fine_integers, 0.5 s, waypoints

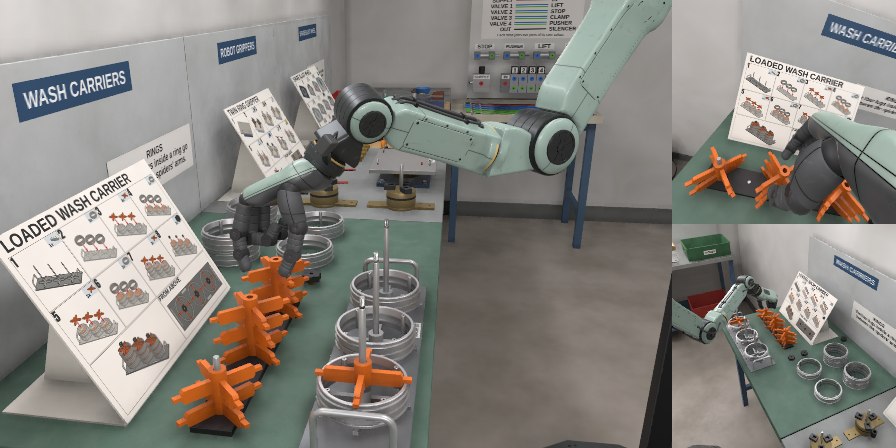R 692 384 177, 7 32 -94, 97 -23 -1, 28, tips 19 24 148, 20 88 150, 8 52 90, -13 48 80. Base. Camera 449 1183 543, 16 -92 -35, -99 -16 -2
69187,38367,17658,-22734,-18022,-3794,2766,1917,2356,14821,1984,8846,15004,816,5217,8960,-1340,4810,7954,0,0,0

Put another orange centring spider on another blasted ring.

72685,36211,13192,-21473,-19218,-3778,2785,1925,2396,14824,1931,8687,15002,814,5227,8981,-1341,4811,7876,-8,0,-1
